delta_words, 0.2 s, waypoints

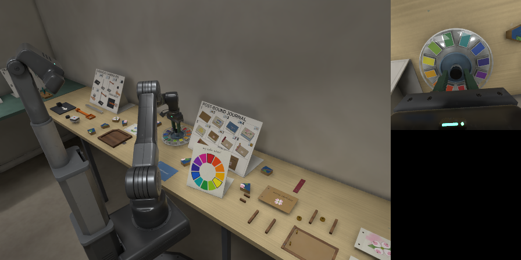R -186 865 1420, 0 100 0, -69 0 72, 38. Base. Camera 928, -4 53 85, 100 7 0

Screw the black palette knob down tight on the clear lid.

R right 0 cw 12 close 38 B500500500
